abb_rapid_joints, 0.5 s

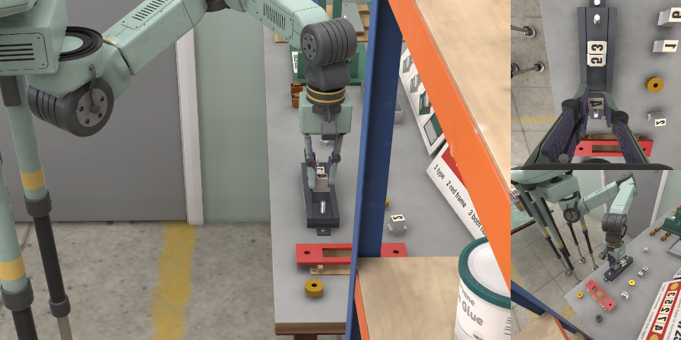R joints -46 110 83 113 69 89 27, 650 -105 857, 0 0 -100, 100 -9 0, 20. Torso joints 556. Camera 421 -1228 1601, 8 84 -54, 99 -10 -1
MoveAbsJ [-45.7,109.7,83.0,113.0,69.0,88.5,27.2], vmax, fine, tool0;
g_MoveTo 19.9;
Set_torso [555.9];

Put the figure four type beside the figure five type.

MoveAbsJ [-45.3,108.1,85.6,114.2,71.5,86.5,26.4], vmax, fine, tool0;
g_MoveTo 10.4;
